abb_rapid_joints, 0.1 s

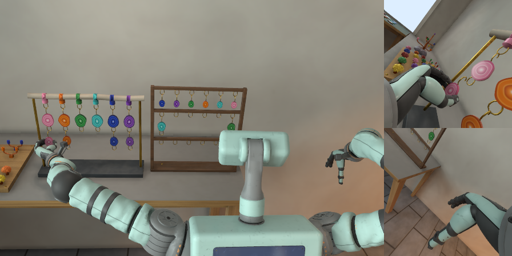R joints 80 147 -38 132 143 -68 43, 386 -357 1024, 0 0 -100, 100 0 0, 81, tips 13 -10 103, 18 89 104, 3 90 105. L joints 110 94 -123 69 -6 -40 -117, 689 682 961, 100 -1 0, -1 -100 0, 27, tips 12 -20 104, 17 -59 105, 3 -60 105. Torso joints 96. Base. Camera -585 250 1707, 88 -10 -47, -8 -100 6
T_ROB_R: MoveAbsJ [80.3,147.4,-37.7,132.2,143.3,-68.0,42.6], vmax, fine, tool0;
T_ROB_R: g_MoveTo 80.6;
T_ROB_R: Set_thumb [12.6,-10.3,103.3];
T_ROB_R: Set_index [17.8,89.0,104.3];
T_ROB_R: Set_middle [3.4,89.6,105.3];
T_ROB_L: MoveAbsJ [110.2,93.6,-122.8,69.2,-5.7,-40.3,-117.5], vmax, fine, tool0;
T_ROB_L: g_MoveTo 27.2;
T_ROB_L: Set_thumb [12.1,-19.6,104.0];
T_ROB_L: Set_index [17.3,-58.9,104.9];
T_ROB_L: Set_middle [3.0,-59.9,105.2];
Set_torso [95.6];
Set_base [0.0,0.0,0.0];

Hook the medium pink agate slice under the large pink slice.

T_ROB_L: MoveAbsJ [109.1,91.5,-122.5,65.6,-5.9,-38.8,-116.3], vmax, fine, tool0;
T_ROB_L: g_MoveTo 12.2;
T_ROB_L: Set_thumb [13.4,-32.0,101.0];
T_ROB_L: Set_index [17.0,-50.9,103.2];
T_ROB_L: Set_middle [3.3,-55.4,103.8];
